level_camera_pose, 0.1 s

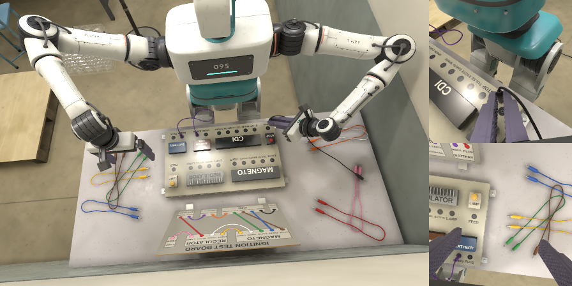R -349 757 249, 0 100 0, -100 0 -6, 128. L 165 912 445, -56 68 48, 65 0 76, 10. Base. Camera 1017, -8 93 36, 100 9 0
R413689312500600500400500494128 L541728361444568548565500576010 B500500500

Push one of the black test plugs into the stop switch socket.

L541730361444568548565500576000
